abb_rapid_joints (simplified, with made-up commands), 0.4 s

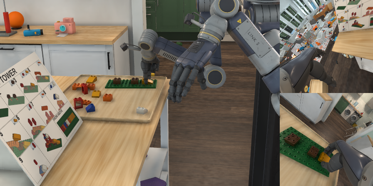R joints -67 12 80 115 -53 -110 75, 313 -349 30, 3 -1 -100, -33 -94 0, 25, tips 15 27 124, 24 67 126, 6 67 125, -10 43 56, -22 42 51. L joints 77 60 -51 131 50 -115 44, 368 346 231, 1 0 -100, -91 -42 0, 96, tips 15 12 123, 21 -106 124, 4 -106 125, -13 -107 122, -28 -104 102. Torso joints 558. Base. Camera 714 1312 617, -20 -91 -36, -97 23 -4
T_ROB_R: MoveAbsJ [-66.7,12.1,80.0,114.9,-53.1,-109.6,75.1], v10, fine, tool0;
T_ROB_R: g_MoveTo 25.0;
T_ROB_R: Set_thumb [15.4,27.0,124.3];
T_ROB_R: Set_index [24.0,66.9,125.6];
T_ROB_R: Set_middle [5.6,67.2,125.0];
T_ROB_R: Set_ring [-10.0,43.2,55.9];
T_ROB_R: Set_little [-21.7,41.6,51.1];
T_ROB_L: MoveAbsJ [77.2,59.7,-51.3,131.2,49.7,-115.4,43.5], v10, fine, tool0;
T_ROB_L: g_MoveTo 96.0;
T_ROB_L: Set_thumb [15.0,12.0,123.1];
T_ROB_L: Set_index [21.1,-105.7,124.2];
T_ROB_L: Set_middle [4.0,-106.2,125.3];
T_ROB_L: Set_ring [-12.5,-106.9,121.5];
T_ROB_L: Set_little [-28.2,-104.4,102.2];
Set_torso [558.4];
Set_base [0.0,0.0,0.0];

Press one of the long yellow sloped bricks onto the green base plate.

T_ROB_R: MoveAbsJ [-70.2,10.9,83.5,113.8,-50.9,-108.7,77.1], v40, fine, tool0;
T_ROB_R: g_MoveTo 10.5;
T_ROB_R: Set_thumb [20.0,64.6,106.9];
T_ROB_R: Set_index [20.4,45.2,117.8];
T_ROB_R: Set_middle [5.1,47.9,117.2];
T_ROB_R: Set_ring [-10.1,43.5,55.6];
T_ROB_R: Set_little [-21.3,41.7,51.2];
T_ROB_L: MoveAbsJ [76.6,60.1,-51.3,131.1,49.7,-115.7,44.1], v10, fine, tool0;
Set_torso [557.6];
